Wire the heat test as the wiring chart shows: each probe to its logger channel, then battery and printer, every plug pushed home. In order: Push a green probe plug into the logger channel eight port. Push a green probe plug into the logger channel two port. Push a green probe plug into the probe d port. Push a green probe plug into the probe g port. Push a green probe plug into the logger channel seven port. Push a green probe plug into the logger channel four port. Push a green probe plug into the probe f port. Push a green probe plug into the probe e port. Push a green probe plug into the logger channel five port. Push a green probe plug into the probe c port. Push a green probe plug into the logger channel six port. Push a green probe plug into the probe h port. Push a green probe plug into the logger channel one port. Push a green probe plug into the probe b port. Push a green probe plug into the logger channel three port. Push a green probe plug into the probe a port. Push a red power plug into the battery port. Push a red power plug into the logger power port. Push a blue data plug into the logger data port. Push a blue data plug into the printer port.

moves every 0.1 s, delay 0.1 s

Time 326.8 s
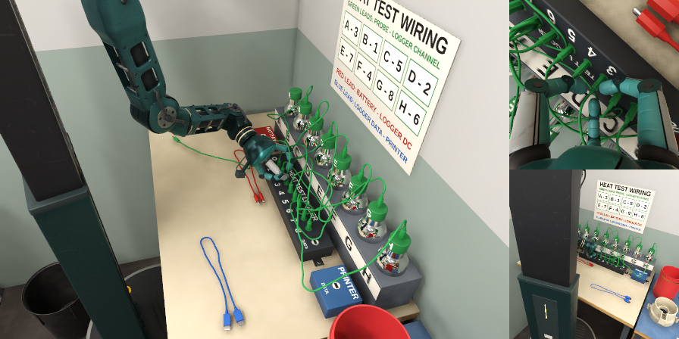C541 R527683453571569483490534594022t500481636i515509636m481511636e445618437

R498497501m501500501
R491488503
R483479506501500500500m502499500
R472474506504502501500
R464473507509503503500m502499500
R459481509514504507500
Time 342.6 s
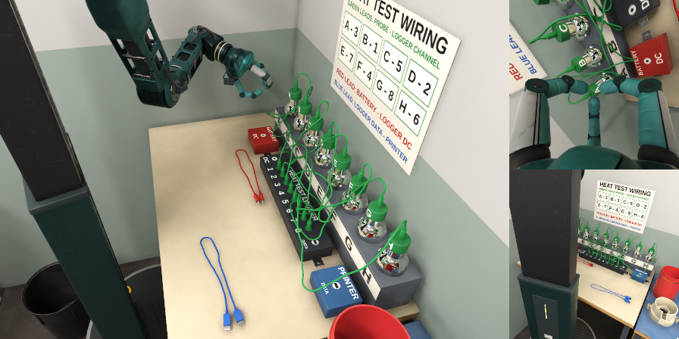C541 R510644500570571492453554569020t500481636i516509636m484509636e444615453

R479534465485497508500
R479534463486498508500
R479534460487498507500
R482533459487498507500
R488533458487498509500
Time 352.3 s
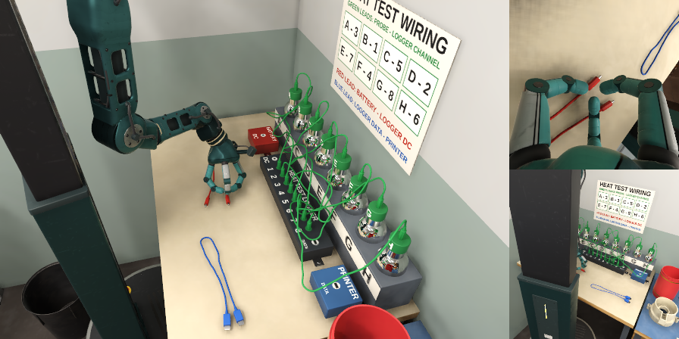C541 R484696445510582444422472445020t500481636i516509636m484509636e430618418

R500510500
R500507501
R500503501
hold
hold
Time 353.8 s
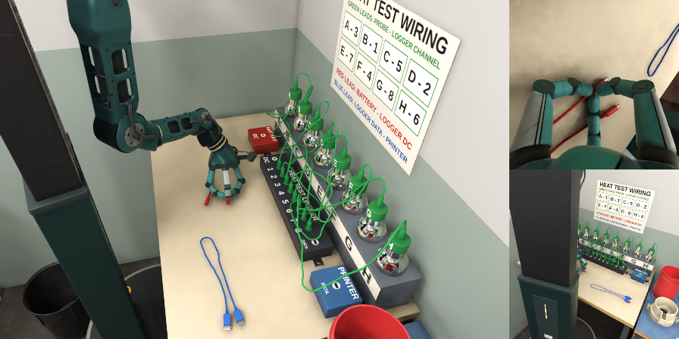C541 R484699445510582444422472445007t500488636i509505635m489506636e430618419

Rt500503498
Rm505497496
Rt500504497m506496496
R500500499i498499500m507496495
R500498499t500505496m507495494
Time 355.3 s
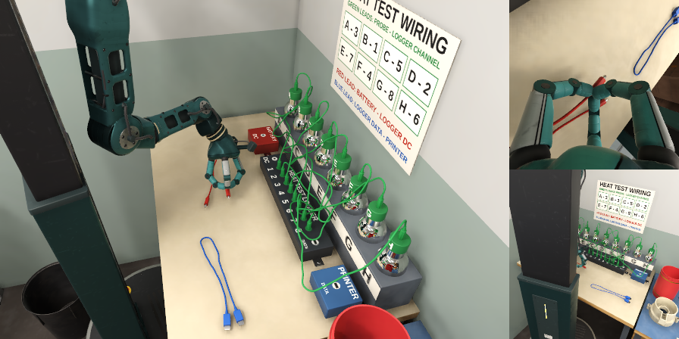C541 R484690445510582444422472445002t500490636i505503633m491505636e428618416

hold
R501494503501501499500t500512492i489494491m516491487
R502482507503503498500
R502476513506507495500t500513491i488493490m517490486
R503477520510511492500t500514490i487492489m518490485
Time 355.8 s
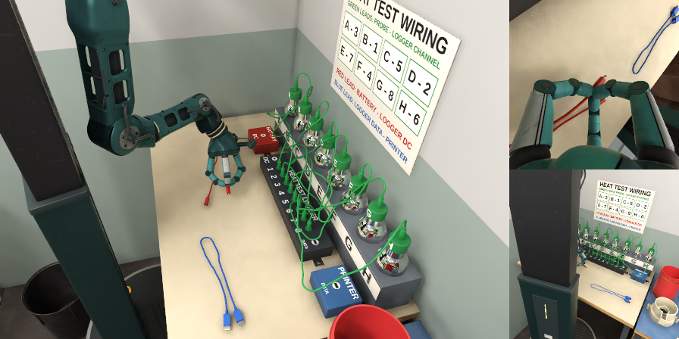C541 R485685447510584446419476446001t500490637i505503634m491505637e428618415

R504481526514513490500t500514489i486492488m518489484
R504485531517515488500t500515488i485491487m519489482
R504487535519515487500
R505488536520515486500t500516487i484491485m520488480
R505489537520515486500
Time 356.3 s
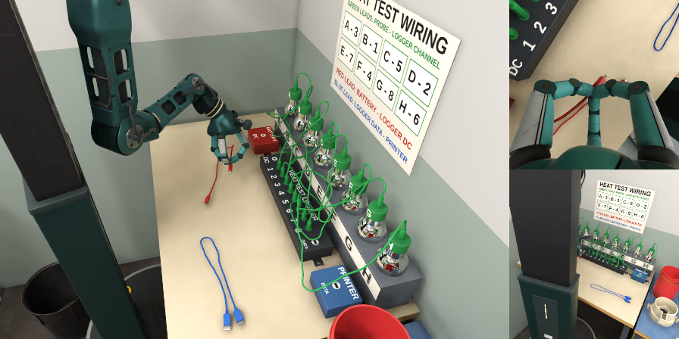C541 R487676464518594470406508467001t500490637i505503634m491505637e431618416

R505491537519514485500t500517487m521488480
R507493537518514485500t500516488i484491486m520488482
R509495537519515487500m520488481
R511496538521515489500t500516487
R512497536522514490500
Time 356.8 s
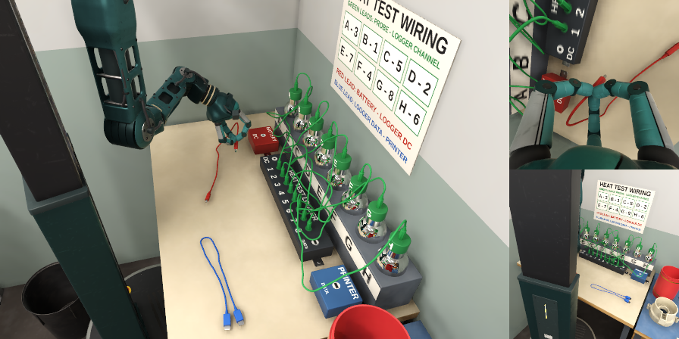C541 R492672487540592499408540506001t500490638i505503634m491505638e436619425

R512497534524512491500
R512497533526510493500
R515497533527509494500
R519499531526508494500
R523505527522506496500
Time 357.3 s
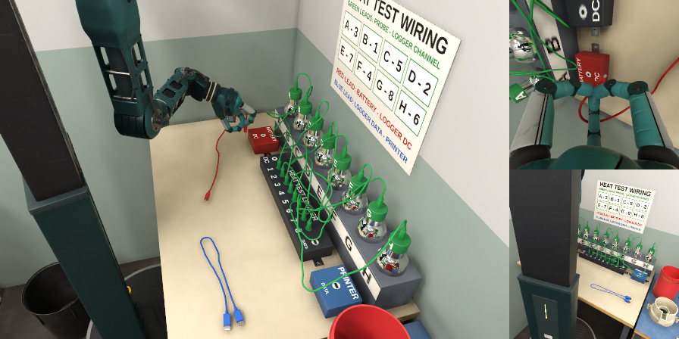C541 R499670504553580528417541539001t500490638i505503634m491505638e438619433

R526512522517504497500t500518485i482489482m523487477
R525517515511502498500t500520483i480488479m525486474
R520520508t500522481i478487476m526485471
R512516503
R504508501501500501500
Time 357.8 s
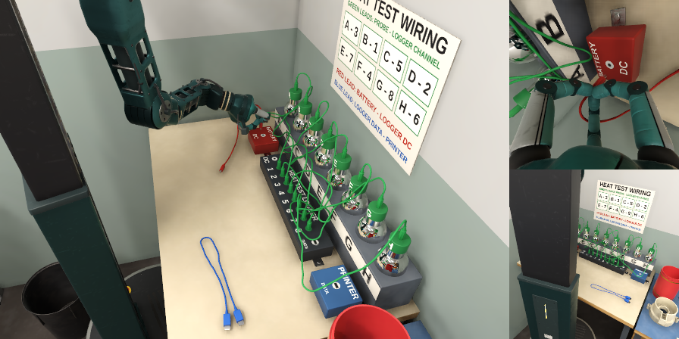C541 R511678514557571542421534551000t500490638i505503634m491505638e442618442

Rt500521482i479488478m525485473
R500500499500500500500t500517486i483490484m522487479
Ri484491485m521488480
R500500500
hold
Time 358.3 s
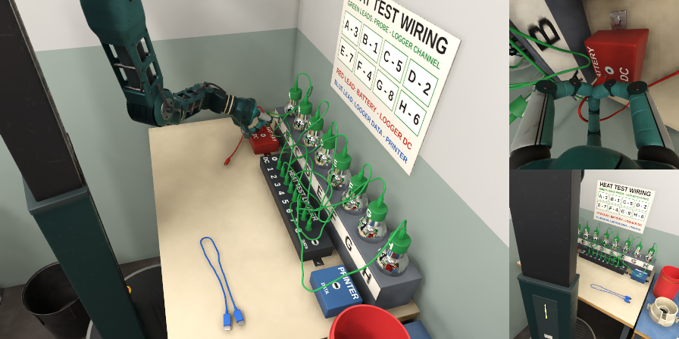C541 R511679513557571542421533552000t500490638i505503635m491505638e442618442

hold
R500502500
R500504500
R500505500
R500506500
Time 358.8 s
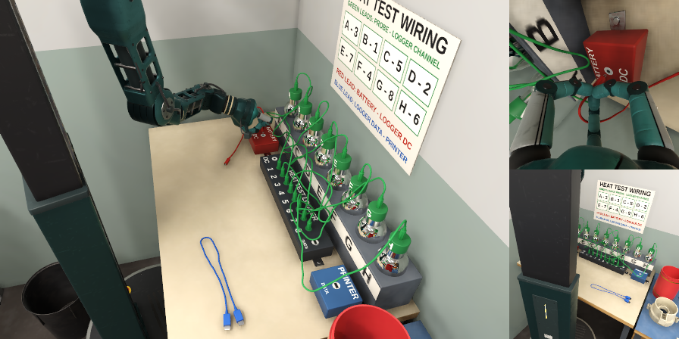C541 R511680513557571542421533551000t500490638i505503635m491505638e442617443

R500507500
R500508500
hold
R499503499t500518485i482490483m522487478
Rt500519483i480489480m524486475
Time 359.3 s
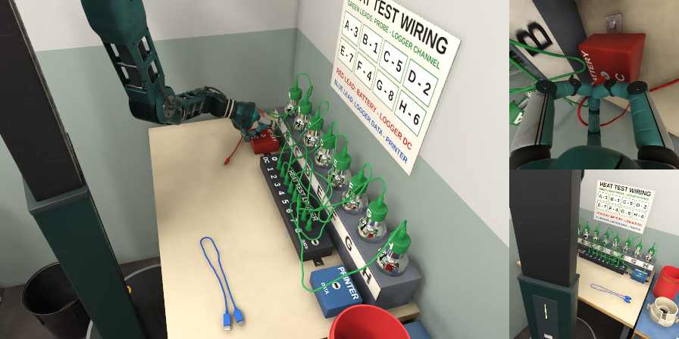C541 R511682514557570542421533552000t500490638i505503635m491505638e443617444

Rt500521481i479488477m526485472
Rt500522480i478487476m527485470
hold
R500505500
R500508500
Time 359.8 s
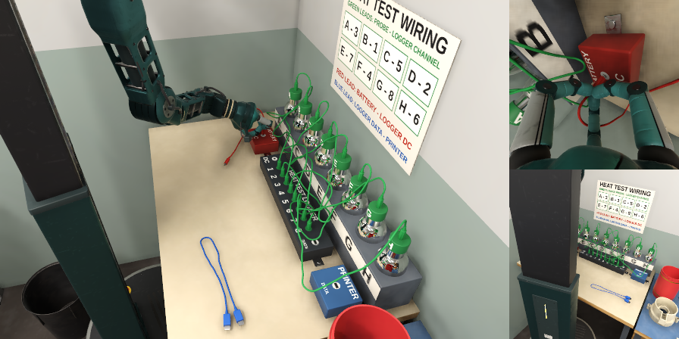C541 R511682514557570542421533552000t500490638i505503635m491505638e443617444

R499511499
R499513499
R500512500
hold
R499506500
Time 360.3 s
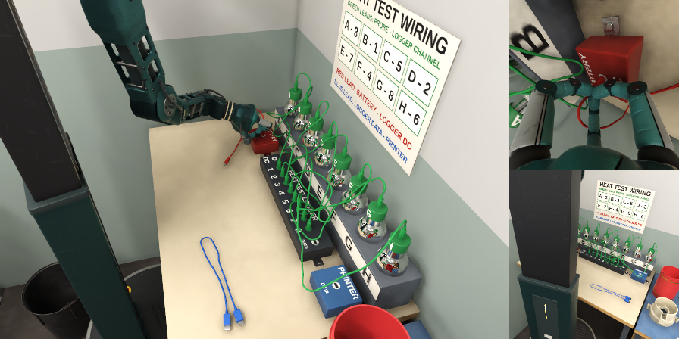C541 R511684514558569543421534552001t500490638i504503634m491505638e444617446

R499502500
R500499500
R500497500
hold
Rt500520482i479488478m525485473
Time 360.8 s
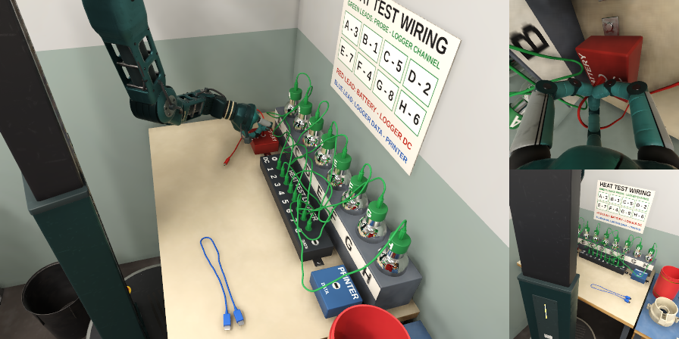C541 R511684513557571542421533551000t500490638i505503635m491505638e443617444

Rt500522480i477487475m527484470
hold
Ri478487476
Rt500516485i484491483m520488478
Rt500502494i499499495m506497491
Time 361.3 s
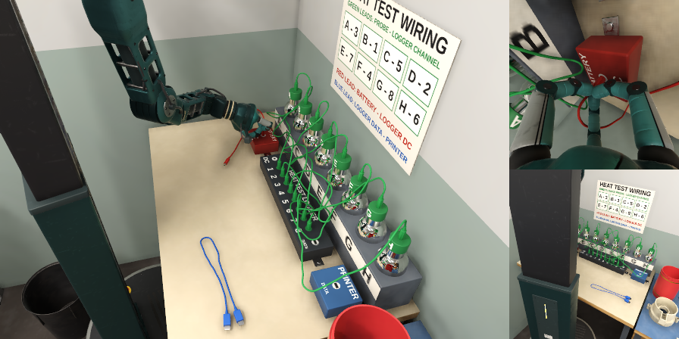C541 R511684514557571542421533551000t500490638i504503635m491505639e443617444

Rt500492499i510506501m494503497
Rt500491499i512507501m492504498
Rt500490501i510506503
R499502498t500496500
Rt500499500m499501501
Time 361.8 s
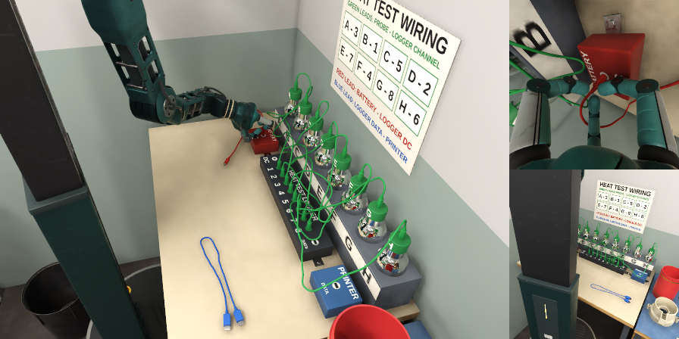C541 R511683514557570542421533552020t500481637i515509636m485509636e443617444

Rt500501500
Rt500501500
hold
hold
R499497499
R493488496499500500500
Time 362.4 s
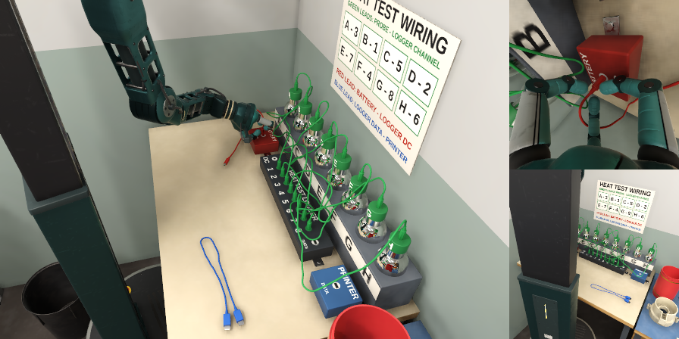C541 R511682513557571542421533551020t500481636i516509636m484509637e443617444

R484479492498500499500
R473474491495499499500
R464476492490497499500
R457484494484495501500
R456494495479494504500
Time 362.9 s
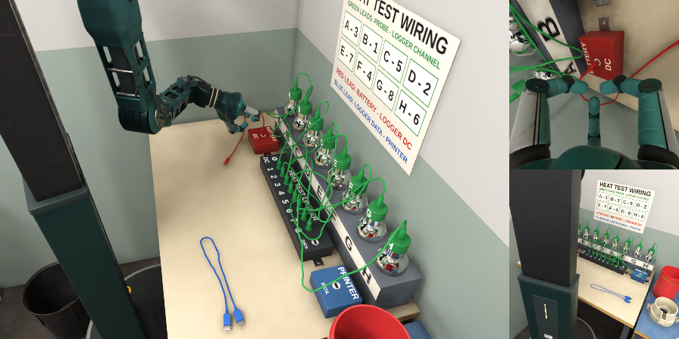C541 R495672509556576533419541543020t500481636i516509636m484509637e438619434

R463504495475495511500
R473511494473497516500
R483515492471499517500
R491519489470500515500
R497520487471498516500
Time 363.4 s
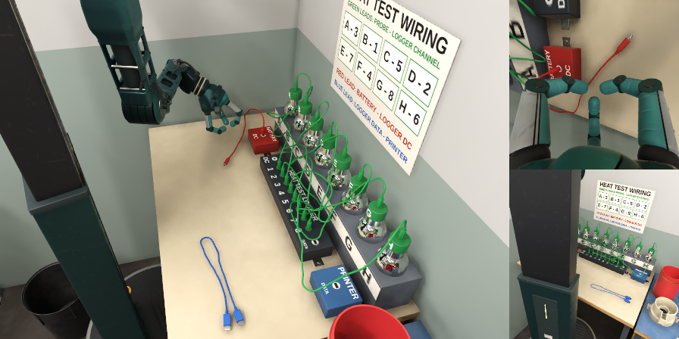C541 R482678503534594492408535519020t500481636i516509636m484509637e439617447

R501519487473495519500
R503515489477493524500
R504511491481492528500
R506509494487491528500
R506509495492491525500
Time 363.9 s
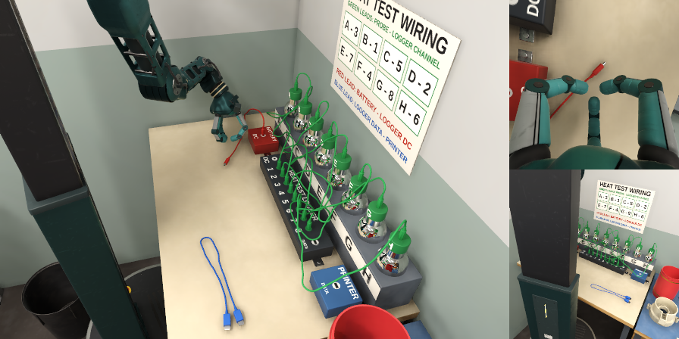C541 R482686496497590456400495498020t500481636i516509636m484509637e448611462

R504511496496493519500
R503513496498495513500
R501510497499498507500
hold
R500500500501500500500
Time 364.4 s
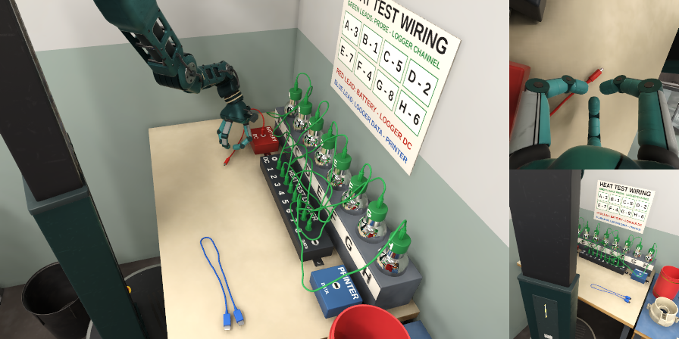C541 R483691495481585450404473491020t500481636i516509636m484509637e454607468

hold
hold
R499505496500499499500
R497511491
R496513489500498500500
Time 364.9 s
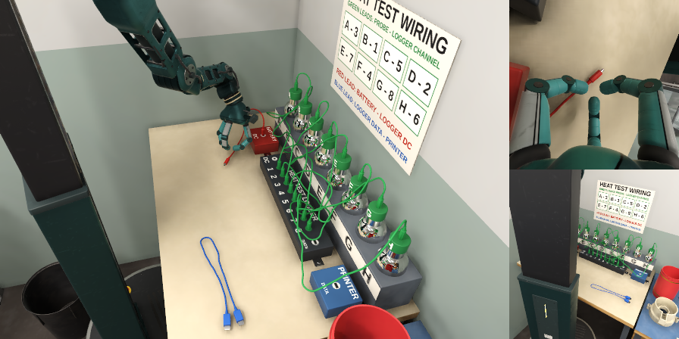C541 R482693493482585451404474490020t500481636i516509636m484509637e453608466

R497512490
R498511494500499500500
R500511497
R500509500
R500507501
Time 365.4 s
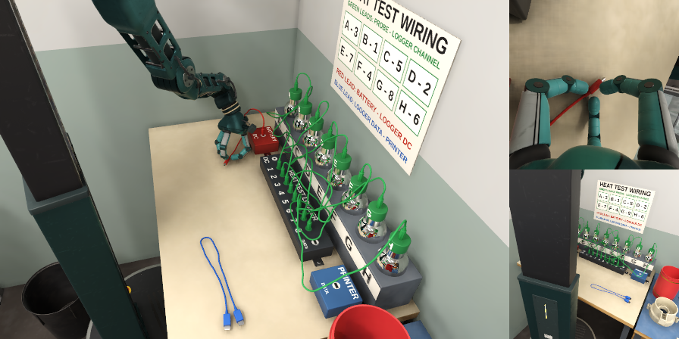C541 R482699490483585450404474489020t500481636i516509636m484509637e453608466

R500504501
hold
hold
Rt500503500i498499500m502499500
Rt500505500i496498500m504498500
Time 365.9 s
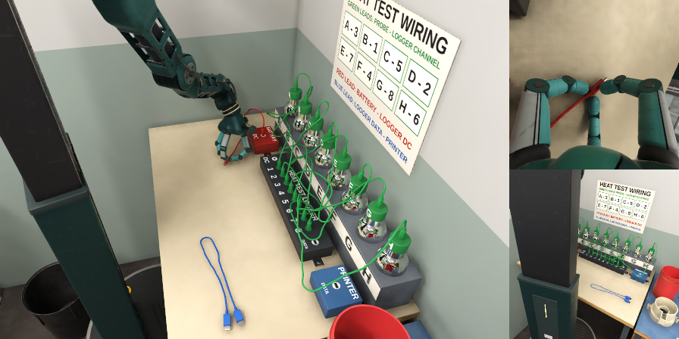C541 R482699490483585451404474488019t500482636i516509636m485509636e453608467

hold
Rt500504500i496498500m503498501
Rt500504500i496498500m503498501
Rt500504500i501500500m503498500
Rt500499500m502499500
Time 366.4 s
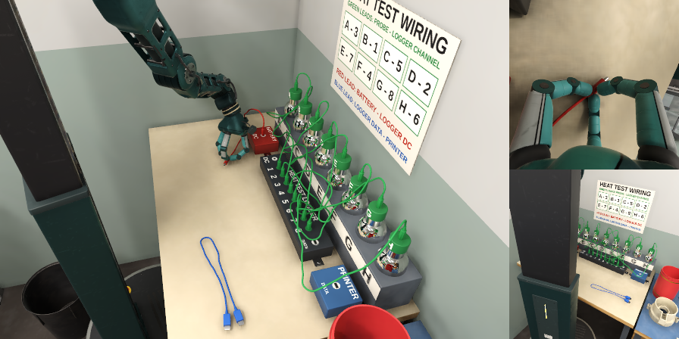C541 R482699490483585451404474488009t500488637i513507636m489506637e454607467

Rt500501498i497498498m503499497
Rt500502498i495497497m504498497
hold
hold
R500499498i499499500
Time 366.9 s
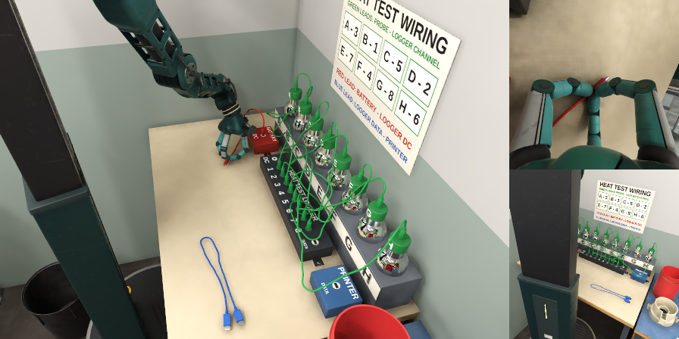C541 R482699490483585451404474488006t500488636i509505634m490506636e454607467

R500496498t500502498i500500501
R500492499t500503498m504497497
R500490499t500504498i497498499m505497497
R500489500i496498498m506497496
R499487500t500504497i495497497
